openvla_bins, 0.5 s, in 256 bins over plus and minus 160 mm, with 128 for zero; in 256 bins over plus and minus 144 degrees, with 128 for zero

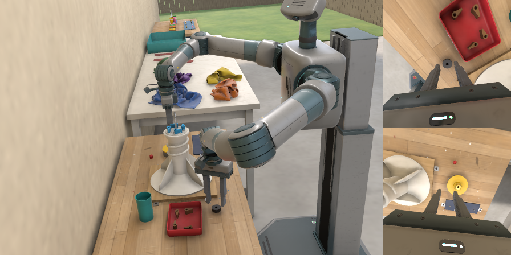R -96 1 1765, 8 91 41, -5 -40 91, 39. L 89 268 1410, 8 91 40, -90 -10 41, 46. Base. Camera 869, -8 -91 -41

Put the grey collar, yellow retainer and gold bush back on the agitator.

130 154 174 128 128 128 77 128 128 128 128 128 128 92 128 128 128
